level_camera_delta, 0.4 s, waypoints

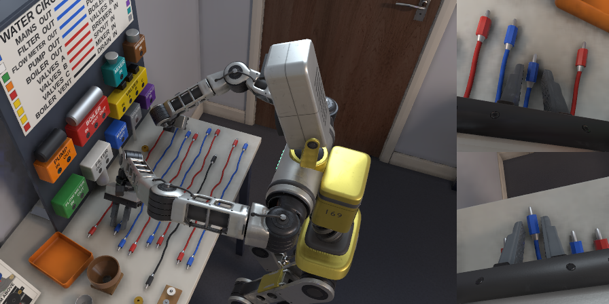R -161 1247 1255, 22 77 60, 94 0 -33, 24. L -321 1248 801, -21 77 -61, -94 0 33, 26. Base. Camera 1265, 1 75 66, 100 -2 0

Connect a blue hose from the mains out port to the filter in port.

R500500500500500500497 L500500500501500500495 B500500500
